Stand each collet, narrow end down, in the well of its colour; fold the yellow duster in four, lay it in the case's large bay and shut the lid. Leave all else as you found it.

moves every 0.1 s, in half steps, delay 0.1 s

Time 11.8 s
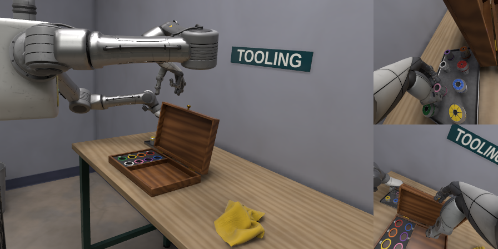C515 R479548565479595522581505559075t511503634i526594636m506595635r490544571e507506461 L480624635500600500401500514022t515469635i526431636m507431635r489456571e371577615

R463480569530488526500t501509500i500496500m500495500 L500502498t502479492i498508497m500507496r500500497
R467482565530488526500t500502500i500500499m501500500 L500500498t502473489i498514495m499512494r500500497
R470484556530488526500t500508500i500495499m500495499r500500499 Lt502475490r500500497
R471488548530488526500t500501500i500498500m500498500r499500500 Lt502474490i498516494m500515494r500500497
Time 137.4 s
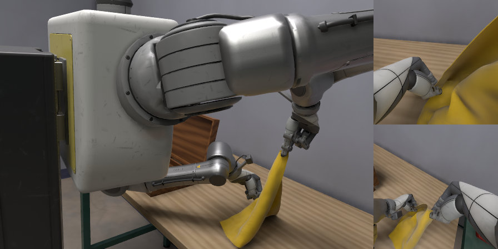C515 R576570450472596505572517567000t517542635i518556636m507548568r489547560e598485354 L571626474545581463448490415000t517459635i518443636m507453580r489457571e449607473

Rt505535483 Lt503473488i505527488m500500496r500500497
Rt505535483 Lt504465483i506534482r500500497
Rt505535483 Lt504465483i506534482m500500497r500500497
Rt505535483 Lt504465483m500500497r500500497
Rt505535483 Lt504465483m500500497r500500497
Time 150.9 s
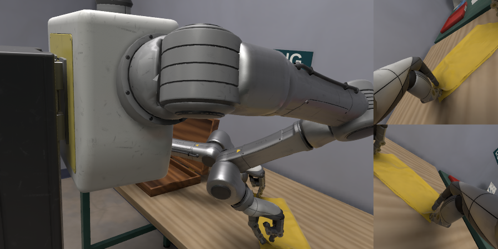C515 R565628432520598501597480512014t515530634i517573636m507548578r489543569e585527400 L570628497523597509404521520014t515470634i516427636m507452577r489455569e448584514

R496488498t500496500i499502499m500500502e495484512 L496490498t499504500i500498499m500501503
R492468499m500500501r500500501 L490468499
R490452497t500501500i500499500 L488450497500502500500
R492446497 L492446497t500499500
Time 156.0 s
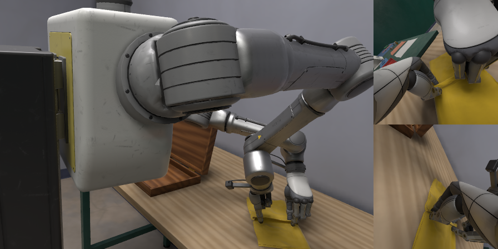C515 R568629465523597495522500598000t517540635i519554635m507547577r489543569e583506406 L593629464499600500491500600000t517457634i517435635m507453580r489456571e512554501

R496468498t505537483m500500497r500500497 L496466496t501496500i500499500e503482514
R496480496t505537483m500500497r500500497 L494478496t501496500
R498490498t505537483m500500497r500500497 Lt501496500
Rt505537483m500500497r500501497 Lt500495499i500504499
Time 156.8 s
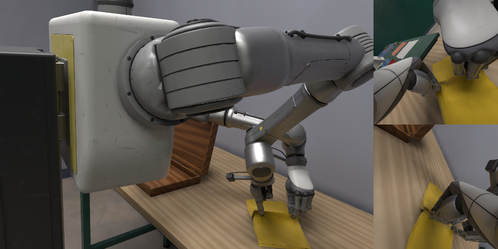C515 R568624465523597495522500598000t517540635i519554635m507547570r489545561e583502406 L593624463500600500491500600000t518451634i517437635m507453578r489456569e511552504

Rt505537483r500502499 Lt504470484m500500497r500500497
Rt505536483 Lt504470484m500500497r500500497
R500488498t505536483 L498488498t504470484m500500497r500500497
R500470496t505536483 L500468496t504470484m500500497r500499497
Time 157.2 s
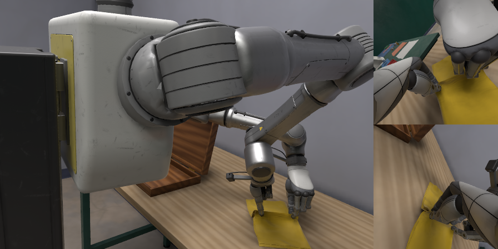C515 R568624464523597495522500598000t517540635i519554635m507548568r489547560e583502406 L593624463499600500491500600000t518451634i517437635m507452574r489456565e511552504

R500448494t505536483 L500446494t504470484m500500497r500499497
R499434492t505536483 L499434492t504470484m500500497
R499428492t505536483e493432490 L499428490t504470484m500500497r500499498
R501426492t505536483e489430491 L501426492t504470484m500499497
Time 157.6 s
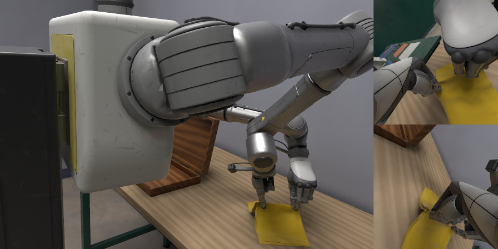C515 R568613463523597495522500598000t517540635i519554635m507548568r489547560e583490403 L594613462500600500491500600000t518451634i517437635m507452570r489455562e511546508

R501426492t505536483e487428487 L501424492t504470484r500499499
R501428492t505536483e487430483 L499428492t504470484r500499499
R499426492t505536483e483428483 L499426492t504470484
R499424492t505536483 L501426492t504470484
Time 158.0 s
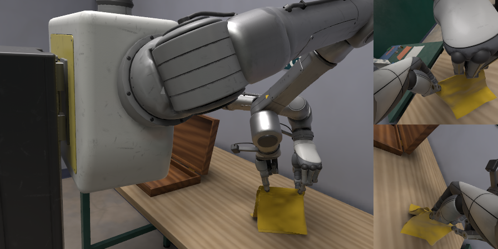C515 R569598462523597495522500598000t517540635i519554635m507548568r489547560e580475400 L594598461500600500491500600000t518451634i517437635m507451568r489454560e512539511

R499432492t505536483 L499432492t504470484
R499442492t505536483 L499442492t504470484
R500462494t505536483 L500460494t504470484
R500482496t505536483 L500480496t504470484
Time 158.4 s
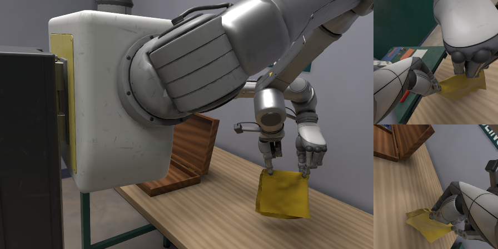C515 R569585461523597495522500598000t517540635i519554635m507548568r489547560e577463396 L594585460500600500491500600000t518451634i517437635m507451568r489454560e513533512

Rt505536483 Lt504470484
R500500498t505536483 Lt504470484
Rt505536483 Lt504470484
Rt505536483 Lt504470484
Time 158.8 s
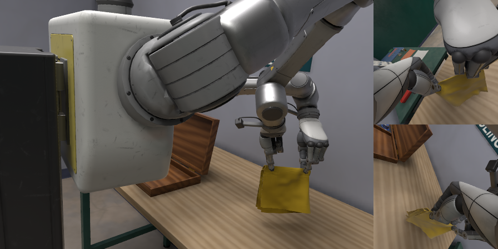C515 R569584461523597495522500598000t517540635i519554635m507548568r489547560e576463395 L595584460500600500491500600000t518451634i517437635m507451568r489454560e513533512

Rt505536483 Lt504470484
Rt505536483 L496500498t504470484
Rt505536483 Lt504470484
Rt505536483 Lt504470484
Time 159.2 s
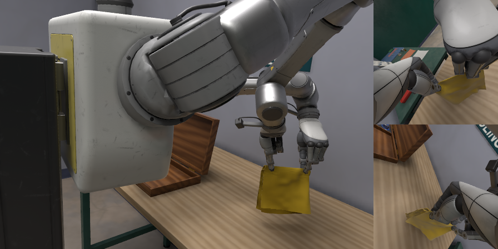C515 R569584461523597495522500598000t517540635i519554635m507548568r489547560e576463396 L594584460500600500491500600000t518451634i517437635m507451568r489454560e513533512

Rt505536483 Lt504470484
Rt505536483 Lt504470484
Rt505536483 Lt504470484
Rt505536483 Lt504470484
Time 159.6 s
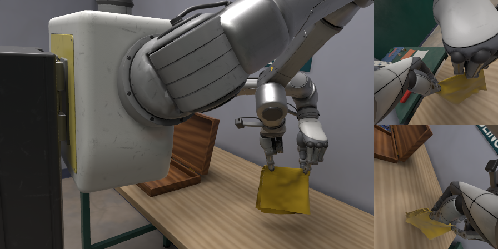C515 R569584461523597495522500598000t517540635i519554635m507548568r489547560e576463396 L594584460500600500491500600000t518451634i517437635m507451568r489454560e513533512

Rt505536483 Lt504470484
Rt505536483 Lt504470484
Rt505536483 Lt504470484 B498503503
Rt505536483 Lt504470484 B492510513
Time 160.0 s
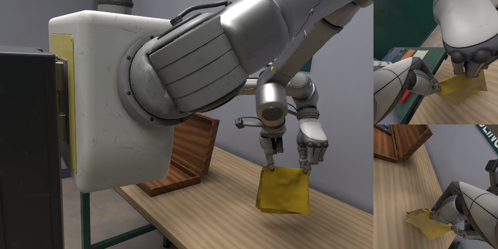C515 R569584461523597495522500598000t517540635i519554635m507548568r489547560e576463396 L594584460500600500491500600000t518451634i517437635m507451568r489454560e512533513

Rt505536483 Lt504470484 B483521527
Rt505536483 Lt504470484 B473532541
Rt505536483 Lt504470484 B466541553
Rt505536483 Lt504470484 B461546560
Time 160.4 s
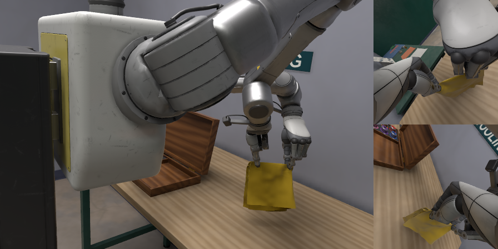C515 R552584474523597497513500599000t517540635i519554635m507548568r489547560e559463414 L576585475499600500483499598000t518451634i517437635m507451568r489454560e483533523

Rt505536483 Lt504470484 B458548563
Rt505536483 Lt504470484 B458547563
Rt505537483 Lt504471484 B462543559
Rt505537483 Lt504471484 B468537550
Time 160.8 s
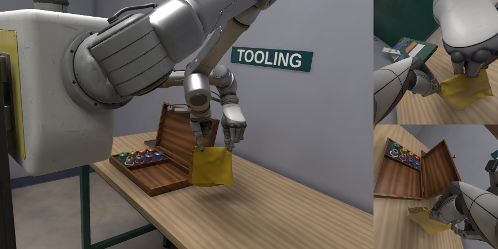C515 R507584498524597501495500600000t517540635i519554635m507548568r489547560e529463439 L532584503500600500465500594000t518451634i517437635m507451568r489454560e434533533

Rt505537483 Lt504470484 B476529539
Rt504536483 Lt504470485 B485519525
Rt504536483 Lt504470485
Rt504537483 Lt504470484
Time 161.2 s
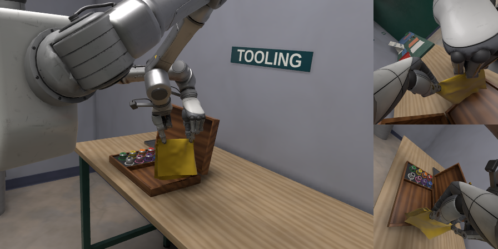C515 R482584507524597503485500599000t517540635i519554635m507548568r489547560e514463448 L506584515500600500456501590000t518451634i517437635m507451568r489454560e413533534

Rt505537483 Lt504470484
Rt504536483 Lt504470484
Rt504536483 Lt504470484
Rt504537483 Lt504470484
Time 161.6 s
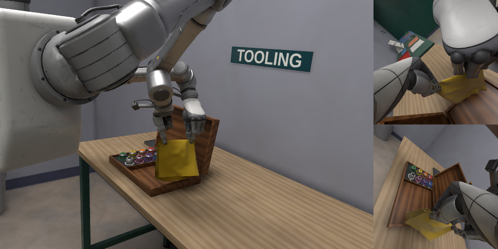C515 R485584506523597503485500599000t517540635i519554635m507548568r489547560e514463448 L508584514499600500456500590000t518451634i517437635m507451568r489454560e413533534

Rt505537483 Lt504470484
Rt504536483 Lt504470484
Rt504536483 Lt504470484
Rt505537483 Lt504470484
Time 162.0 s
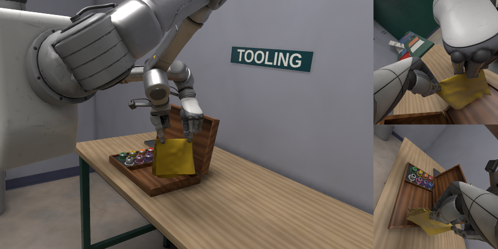C515 R484584507523597503485500599000t517540635i519554635m507548568r489547560e514463448 L507584514500600500456500590000t518451634i517437635m507451568r489454560e413533534

Rt505537483 Lt504470484
Rt504536483 Lt504470484
Rt504536483 Lt504470484
Rt504536483 Lt504470484
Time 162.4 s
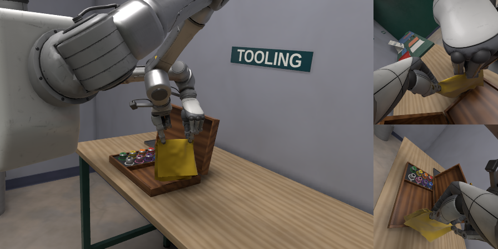C515 R484584506523597503485500599000t517540635i519554635m507548568r489547560e514463448 L508584514500600500456500590000t518451634i517437635m507451568r489454560e413533534

Rt505537483 Lt504470484
Rt505537483 Lt504470484
Rt504536483 Lt504470484
Rt504536483 Lt504470484
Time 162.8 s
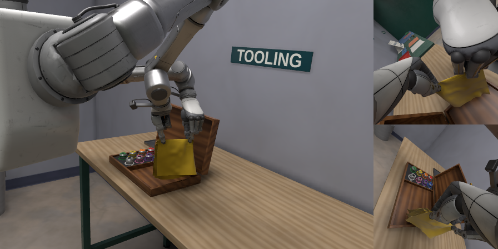C515 R484584506523597503485500599000t517540635i519554635m507548568r489547560e514463448 L508584514500600500456500590000t518451634i517437635m507451568r489454560e413533534

Rt505536483 Lt504470484
Rt505537483 Lt504470484
Rt505537483 Lt504470484
Rt504536483 Lt504470484
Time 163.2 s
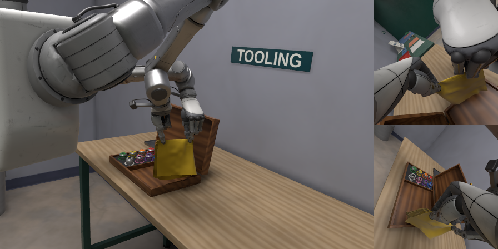C515 R484584506523597503485500599000t517540635i519554635m507548568r489547560e514463448 L508584514500600500456500590000t518451634i517437635m507451568r489454560e413533534

Rt504536483 Lt504470484
Rt505536483 Lt504470484
Rt505537483 Lt504470484
Rt505537483 Lt504470484
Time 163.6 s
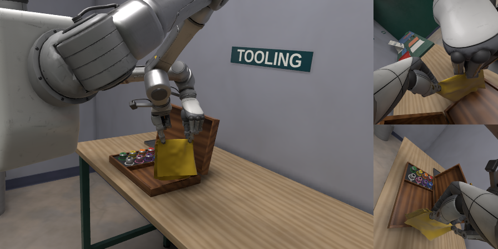C515 R484584506523597503485500599000t517540635i519554635m507548568r489547560e514463448 L508584514500600500456500590000t518451634i517437635m507451568r489454560e413533534

Rt504536483 Lt504470484
Rt504536483 Lt504470484
Rt505536483 Lt504470484
Rt505537483 Lt504470484
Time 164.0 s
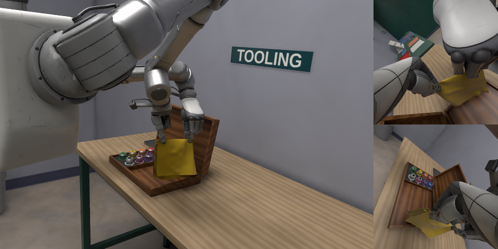C515 R484584506523597503485500599000t517540635i519554635m507548568r489547560e514463448 L508584514500600500456500590000t518451634i517437635m507451568r489454560e413533534

Rt505537483 Lt504470484
Rt504536483 Lt504470484
Rt504536483 Lt504470484
Rt505536483 Lt504470484
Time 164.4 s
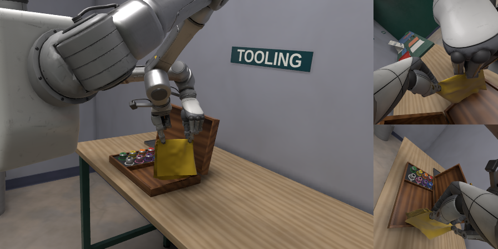C515 R484584506523597503485500599000t517540635i519554635m507548568r489547560e514463448 L508584514500600500456500590000t518451634i517437635m507451568r489454560e413533534

Rt505537483 Lt504470484
Rt505537483 Lt504470484
Rt504536483 Lt504470484
Rt504536483 Lt504470484
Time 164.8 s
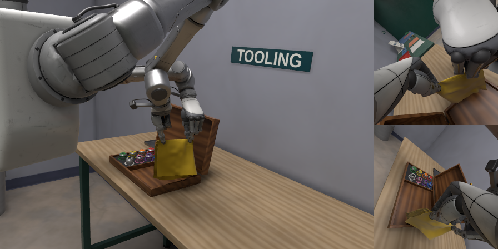C515 R484584506523597503485500599000t517540635i519554635m507548568r489547560e514463448 L508584514500600500456500590000t518451634i517437635m507451568r489454560e413533534

Rt505536483 Lt504470484
Rt505537483 Lt504470484
Rt505537483 Lt504470484
Rt504536483 Lt504470484
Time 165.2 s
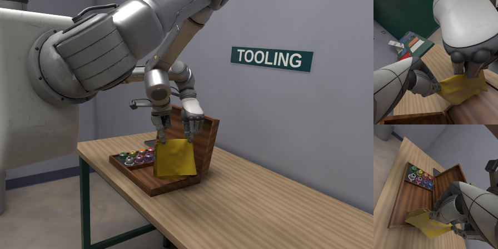C515 R484584506523597503485500599000t517540635i519554635m507548568r489547560e514463448 L508584514500600500456500590000t518451634i517437635m507451568r489454560e413533534

Rt504536483 Lt504470484
Rt505536483 Lt504470484
Rt505537483 Lt504470484
R502500494500496500500t505537483 L500500498500498500500t504470484
